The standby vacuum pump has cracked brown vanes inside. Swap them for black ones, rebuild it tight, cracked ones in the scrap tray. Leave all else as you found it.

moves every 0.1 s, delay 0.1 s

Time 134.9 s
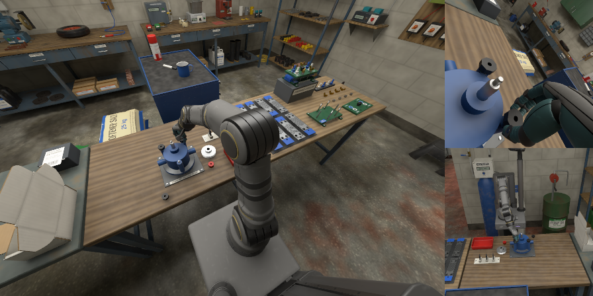C551 R454632369503600500417502556023t513521604i520556605m505557605e515551297

R500499501498430503500t500507499i499496499m500496499
R500499501498430502500t500501500i500501500m500501500
R501499502498442502500t501500500i500502500
Rt500500499i500503500m500502500
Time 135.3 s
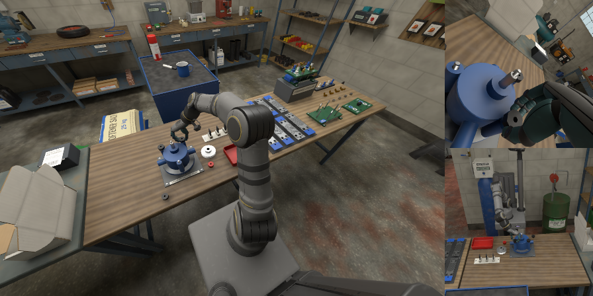C551 R453632368502600501402502483024t513519605i520556605m505556605e517559313

R501500501499497501500t499499499m500503500
R501500500499530501500t499498500i500503500m500503500
R501499500500554500500t499495500i500506500m500506500
R501499500500567500500t499494500
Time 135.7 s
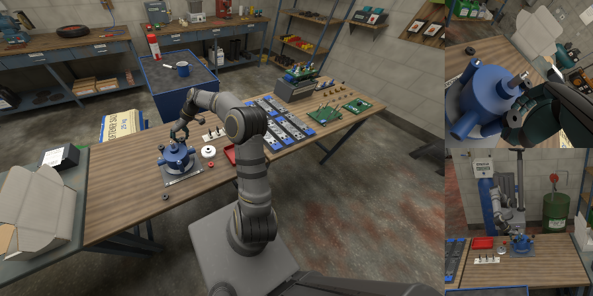C552 R453632369500600500406500465029t513517604i520559605m505559605e517563317

R501499501500570500500t500497500
R502499501500566501500
R502499501500561501500t500501500
R501499501501556501500
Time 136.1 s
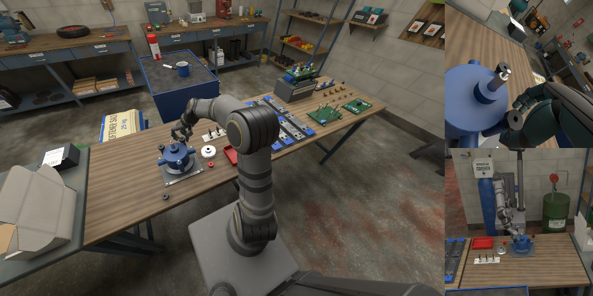C551 R453632369502600499408502538039t513513604i520564605m505564605e517552302

R500498501501551501500
R499498501501548501500
R499498501501549501500
R499498502501552500500
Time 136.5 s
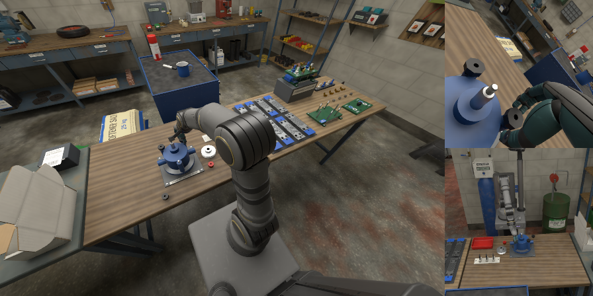C551 R454632369501600498440502580038t513514604i520564605m505564605e511550292

R500498503502557500500
R501498503502564499500
R501498503502570499500
R501498502502574498500
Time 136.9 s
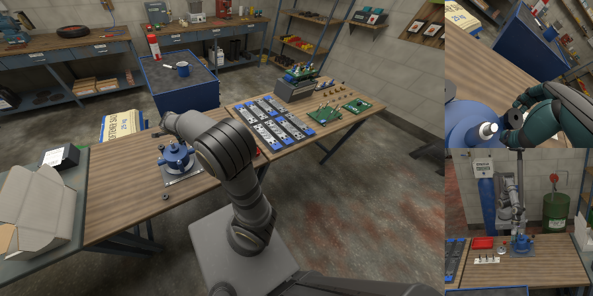C551 R454632369499600498504502600038t513514604i520564605m505564605e502551289

R500499501501576498500t500502500i500498500m501498500
R500500499501577499500t500505500i500495500m501496500
R500500499500574499500m500496500
R499501498500554499500t500504500i500495500m500495500
